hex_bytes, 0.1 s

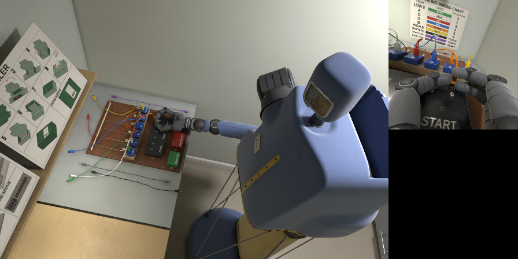R -46 1494 1044, -98 11 19, 16 -21 96, 1, tips 0 -14 158, 15 6 157, -15 14 160. Base. Camera 1557, 10 83 55, 99 -12 0

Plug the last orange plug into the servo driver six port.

7FE8067F8800800800FFF800800800800800800800800800800800800
